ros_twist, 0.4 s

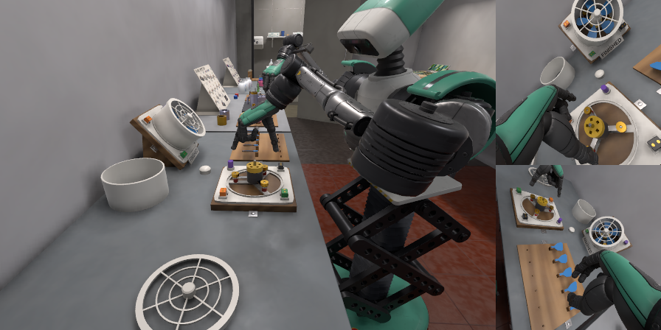R 305 -357 1053, 1 1 -100, 83 56 1, 26, tips 15 26 124, 24 67 125, 6 67 125, -10 41 66, -22 39 60. L 441 26 985, -1 -1 -100, -96 28 0, 71, tips 15 12 123, 15 -105 124, 6 -44 74, -10 -40 66, -21 -39 60. Camera 523 656 1237, -9 -90 -43, -99 11 -1

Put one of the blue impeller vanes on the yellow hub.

right_twist: {linear: {x: 0.000, y: 0.000, z: 0.000}, angular: {x: 0.00, y: 0.00, z: 0.00}}
right_gripper: {position: 0.026}
right_thumb: {thumb_x: 0.000, thumb_y: 0.000, thumb_z: 0.000}
right_index: {index_x: 0.000, index_y: 0.000, index_z: 0.000}
right_middle: {middle_x: 0.000, middle_y: 0.000, middle_z: 0.000}
right_ring: {ring_x: 0.000, ring_y: 0.000, ring_z: 0.000}
right_little: {little_x: 0.000, little_y: 0.000, little_z: 0.000}
left_twist: {linear: {x: -0.008, y: -0.064, z: 0.003}, angular: {x: 0.00, y: 0.00, z: -0.42}}
left_gripper: {position: 0.056}
left_thumb: {thumb_x: 0.000, thumb_y: -0.019, thumb_z: 0.001}
left_index: {index_x: 0.000, index_y: 0.015, index_z: 0.002}
left_middle: {middle_x: 0.000, middle_y: 0.000, middle_z: 0.000}
left_ring: {ring_x: 0.000, ring_y: -0.001, ring_z: 0.000}
left_little: {little_x: 0.002, little_y: 0.000, little_z: 0.000}
